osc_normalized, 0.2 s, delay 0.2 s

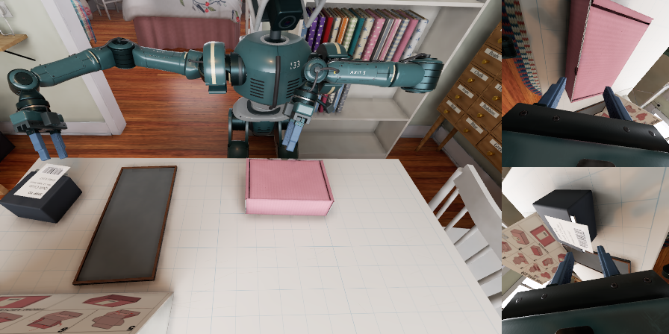R 390 -666 108, 65 29 -70, -76 16 -63, 44. L 391 8 131, 47 -29 -83, 86 -6 51, 70. Base. Camera 892 -151 584, -67 7 -74, 7 100 3

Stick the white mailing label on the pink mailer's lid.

[0.065, -0.017, -0.067, 0.000, 0.000, 0.000, 0.20, 0.000, 0.000, 0.000, 0.000, 0.000, 0.000, -0.28, 0.000, 0.000, 0.000]
